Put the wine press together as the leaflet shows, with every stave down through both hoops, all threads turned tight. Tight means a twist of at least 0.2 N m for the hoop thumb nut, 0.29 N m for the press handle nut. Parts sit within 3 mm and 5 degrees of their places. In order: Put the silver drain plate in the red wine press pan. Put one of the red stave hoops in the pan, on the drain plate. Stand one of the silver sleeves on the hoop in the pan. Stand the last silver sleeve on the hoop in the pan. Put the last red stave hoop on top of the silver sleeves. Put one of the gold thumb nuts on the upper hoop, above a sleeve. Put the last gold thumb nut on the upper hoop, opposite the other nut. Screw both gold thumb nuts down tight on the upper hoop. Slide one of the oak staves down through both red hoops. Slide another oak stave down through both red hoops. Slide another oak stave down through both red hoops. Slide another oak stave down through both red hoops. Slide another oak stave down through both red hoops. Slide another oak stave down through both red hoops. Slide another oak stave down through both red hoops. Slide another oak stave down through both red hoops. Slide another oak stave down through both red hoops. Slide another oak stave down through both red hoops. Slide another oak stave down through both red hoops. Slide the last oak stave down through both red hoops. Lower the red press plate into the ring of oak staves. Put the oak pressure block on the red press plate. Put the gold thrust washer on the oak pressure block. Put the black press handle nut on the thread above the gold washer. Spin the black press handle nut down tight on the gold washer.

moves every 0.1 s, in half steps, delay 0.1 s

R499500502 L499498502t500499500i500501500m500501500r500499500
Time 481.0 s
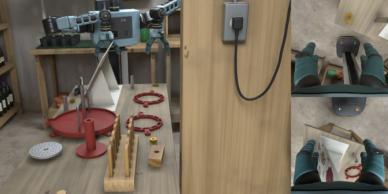C519 R440603745500600500595500532112t519434631i519566631m481566631r481434631e365559734 L515602750500600500405500468112t519566631i519434631m481434631r481566631e559531810

L484496516t500488500i500512500m500512500r500488500
L461490537
L436484560500502500500t500489500i500511500m500511500r500489500
L420478576500508500500t500489499i500510499m500510499r500490499
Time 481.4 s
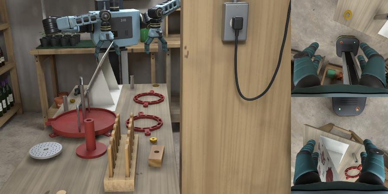C519 R440603745500600500595500532112t519434631i519566631m481566631r481434631e365559734 L509601755500600500405500468093t519554631i519445631m481445631r481555631e558530811

L423480573500532500500t500489500i500511500m500511500r500489500e487478506
R499498502 L441484558500566500500t500489500i500511500m500511500r500489500e492488499
L456488542502596501500t500488500i500512500m500512500r500488500e496500492
L463488534502610501500t500488500i500511500m500511500r500489500
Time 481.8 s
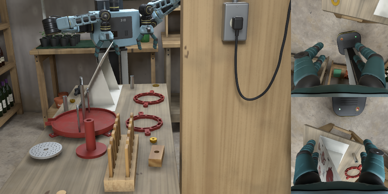C519 R439603745500600500595500532112t519434631i519566631m481566631r481434631e365559734 L498598765501600499400501501069t519541631i519457631m481457631r481543631e556527812

L465486526502612501500t500488500i500511500m500511500r500489500
L466484518502612501500t500490500i500512500m500512500r500488500
L474482501502612501500t500495500i500510500m500510500r500490500e496510475
L484482486502612501500t500496500i500505500m500505500r500495500e497514473
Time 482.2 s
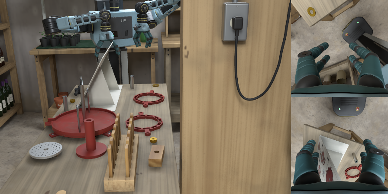C519 R440603745500600500595500532112t519434631i519566631m481566631r481434631e365559734 L492595768501600500424501565043t519529631i519469631m481469631r481531631e556529808

L496484475502612501500i500502499m500502499e500518477
L504488470500610500500t500493499i500508498m500508498r500492498e504524478
L509490469499612502500t500499500i500502500m500502500r500498500e505526479
L511492470499612502500t500501500r500499500e507526481
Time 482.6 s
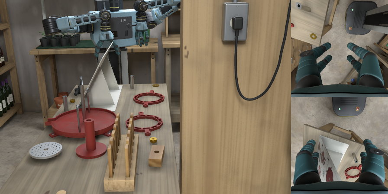C519 R440603745500600500595500532112t519434631i519566631m481566631r481434631e365559734 L492593763500600500483500599033t519524631i519475630m481475630r481525631e556533804

L513492470500612500500e505526480
L513492470498612499500e502524482
L513492470498612499500e502526482
L513494470498612499500e500522483
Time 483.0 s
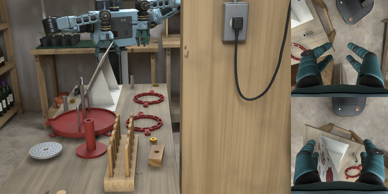C519 R440603745500600500595500532112t519434631i519566631m481566631r481434631e365559734 L494591757500600500550500586038t519527631i519473631m481473631r481527631e557537801

L511494468500612500500e500520483
L513494469501612498500
L512494466500612500500
L515494465498612499500
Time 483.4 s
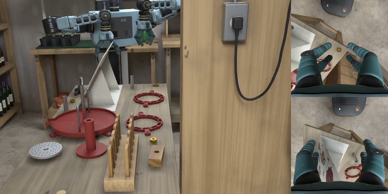C519 R440603745500600500595500532112t519434631i519566631m481566631r481434631e365559734 L496590751500600501594500534038t519527631i519473631m481473631r481527631e557541798

L515496463498612499500e497518484
L516496461498612499500e493514483
L516504461498612499500e493516483
L515510463498612499500
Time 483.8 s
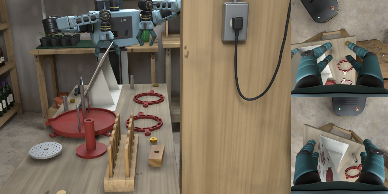C519 R440603745500600500595500532112t519434631i519566631m481566631r481434631e365559734 L499590744500600500594501466038t519527631i519473631m481473631r481527631e556544795

L512512472498588499500
L507508486498550499500
hold
hold
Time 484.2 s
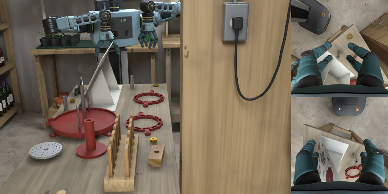C519 R440603745500600500595500532112t519434631i519566631m481566631r481434631e365559734 L501592740500600500574500432038t519527631i519473631m481473631r481527631e556547793

hold
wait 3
L499498504
hold
hold
